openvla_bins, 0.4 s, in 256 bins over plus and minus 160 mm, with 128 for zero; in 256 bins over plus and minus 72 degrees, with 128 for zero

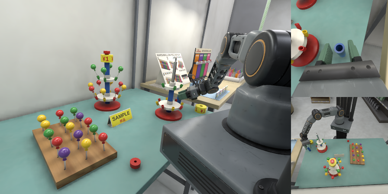R 223 -8 963, -88 30 36, 27 -31 91, 46. Base. Camera 365, 7 -94 -34

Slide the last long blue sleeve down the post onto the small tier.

124 133 131 128 128 128 15 128 128 128
